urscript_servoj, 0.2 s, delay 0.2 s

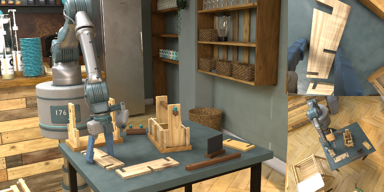R joints -20 58 92 14 32 -25, 567 233 12, -7 12 -99, -53 84 13, 76. Torso joints 260. Base. Camera 1812 314 481, -98 5 -19, 6 100 -3
servoj([-0.3545, 1.0167, 1.6053, 0.2518, 0.5521, -0.4288])
rq_move(40)
set_torso([0.260])
set_base([0.000, 0.000, 0.0000])

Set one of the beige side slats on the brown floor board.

servoj([-0.3557, 1.0196, 1.6044, 0.2536, 0.5496, -0.4296])
rq_move(92)
